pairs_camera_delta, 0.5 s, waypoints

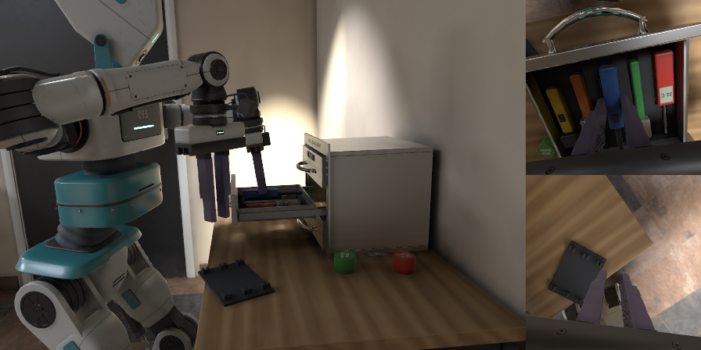R -86 71 717, 4 98 20, -67 17 -72, 22. L -1 38 1114, 17 96 21, -3 -21 98, 23. Base. Camera 417, -4 -98 -20

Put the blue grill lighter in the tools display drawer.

R: position x=+0 y=+0 z=+1 | L: position x=+1 y=+12 z=-2 rotation rx=-0.5 ry=-2.6 rz=-0.9 grip=-9 | base forward=+0 left=+0 turn_left=+0.0
